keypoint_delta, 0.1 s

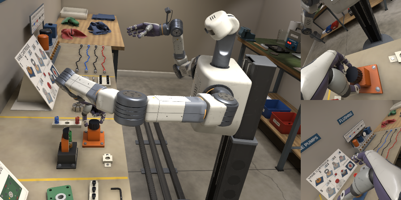R -44 357 1520, -80 35 -48, -53 -5 85, 96, tips 15 -12 123, 21 106 124, 4 106 125, -13 107 122, -28 104 102. L -164 634 1043, 0 100 0, -86 0 -52, 33, tips 16 -13 124, 15 -79 126, 7 -43 74, -10 -40 63, -21 -39 59. Base. Camera 724, 5 44 90, 99 -11 0

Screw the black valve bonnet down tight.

R500500500 L501499499515501481484500524t500500500i500500500m500500500r500500501l500500501 B500500500
